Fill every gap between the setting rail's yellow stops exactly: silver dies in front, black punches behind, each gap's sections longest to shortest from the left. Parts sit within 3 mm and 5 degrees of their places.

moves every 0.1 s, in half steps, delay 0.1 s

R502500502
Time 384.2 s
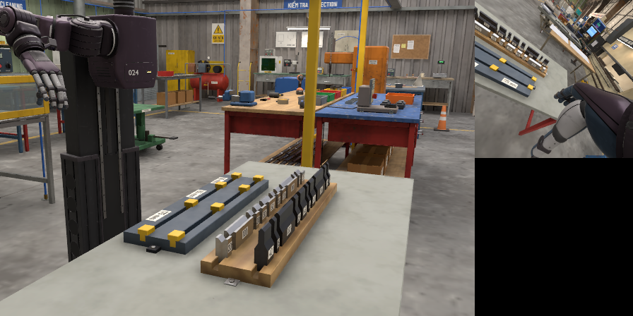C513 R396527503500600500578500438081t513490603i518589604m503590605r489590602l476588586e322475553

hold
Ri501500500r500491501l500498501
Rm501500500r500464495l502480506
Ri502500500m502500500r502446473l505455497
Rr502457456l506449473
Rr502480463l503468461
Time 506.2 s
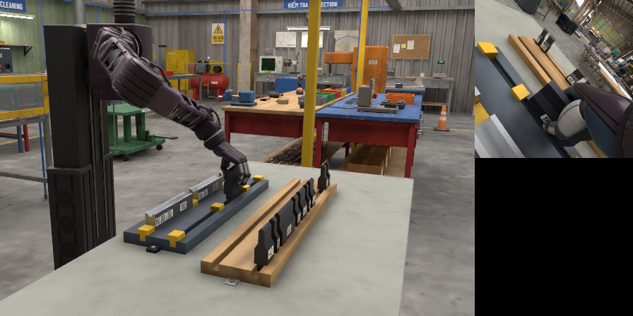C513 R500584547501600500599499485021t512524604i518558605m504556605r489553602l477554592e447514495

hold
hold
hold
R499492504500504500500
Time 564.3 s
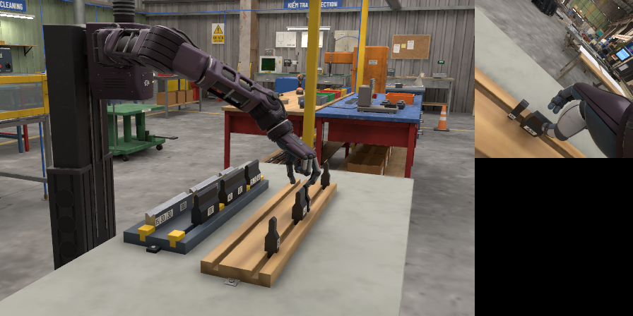C513 R540571508500600500592500462025t512521604i520558605m506558605r492533555l482532550e460497500

R498512500
R496524501
R496526501
R498524502t500504500i500496500m499496500
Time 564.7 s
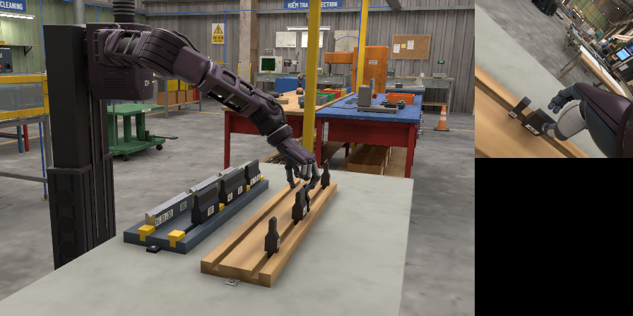C513 R540575508500600500592500462025t512521604i520558605m506558605r492533555l482532550e461499500

R498524502
R498524502t500504500i500496500m500496500
R498518502t500504500i500496500m500496500
R498512502i500496500m500496500
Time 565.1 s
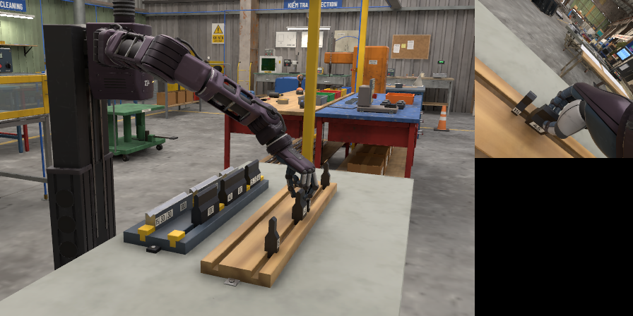C513 R540580508500600500592500462015t512525604i520553605m505554605r492533555l482532550e462502501

R498504502t500503500i500496500m500496500
R498500502t500504500i500495500m500496500
Ri500501500m500501500
Rt501500500i500499500m500499500
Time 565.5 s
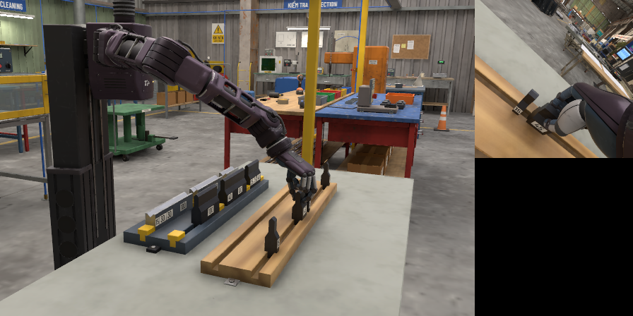C513 R540581508500600500592500462010t512528605i520551606m505551605r492533555l482532550e462503501

Rt501507497i499495498m500496498r500500499
Rt502514495i499491497m500492497r500500498l500500498
Rt502518493i498489496m499490495r500500497l501500498
R498494502
R498490502r500500498l501501498
R498480502m500491496r500500498
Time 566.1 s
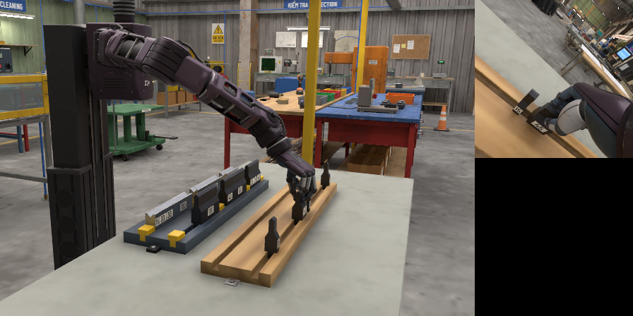C513 R540581508500600500592500462007t513530604i520549605m505550605r492533553l483532548e462503501

R498470502r500500498l500500498
R497468505r500500498l500500498
R497470505
R498478502r500500498l500500498
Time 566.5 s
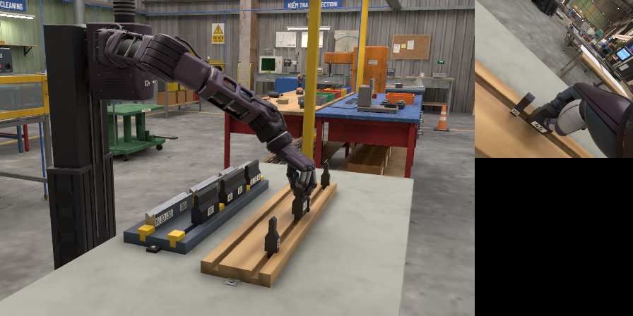C513 R540577508500600500592500462007t513530604i519549605m505549605r492533550l482533545e460500500

hold
R498496502
hold
Rt501518493r500501499l500501499
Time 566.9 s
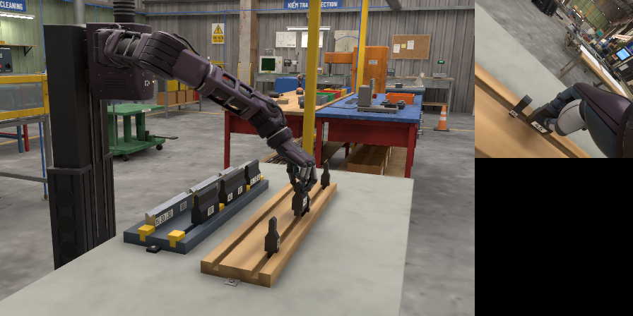C513 R540575508500600500592500462007t513530604i519549605m505549605r492533549l482533544e460500500

hold
hold
R499492504
Rr500501499l500501500
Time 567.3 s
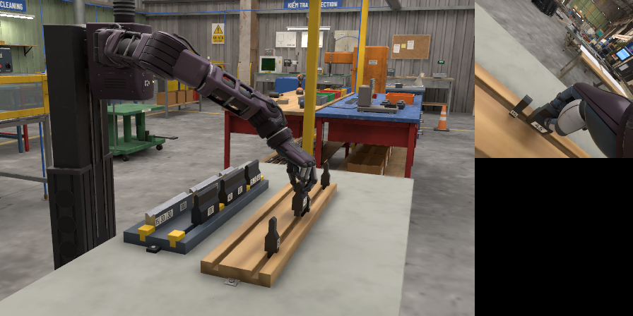C513 R540575508500600500592500462007t512530604i519549605m505549605r492534548l482534543e460500500

hold
hold
R479488507
R459480508r499501500
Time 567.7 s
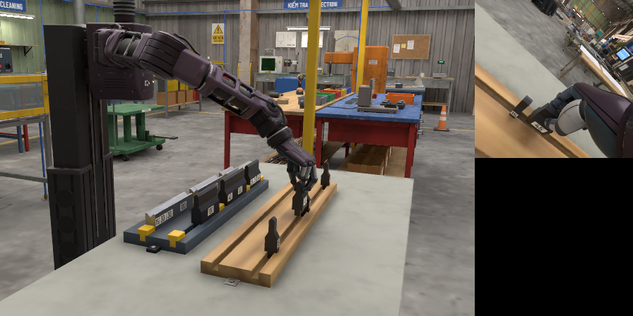C513 R540575508500600500592500462007t512530604i519549605m505549605r492535547l482535543e459499499

R431474497e444480463
R411474482e421482456
R400480465e407494456
R402486451500502500500e400498461
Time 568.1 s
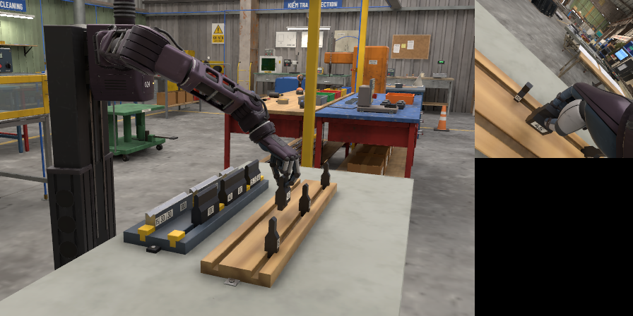C513 R524571506501600500592499462007t512530604i519549605m505549605r491536547l482535543e443496490

R407492442
R411494438
R411496438
R409496438
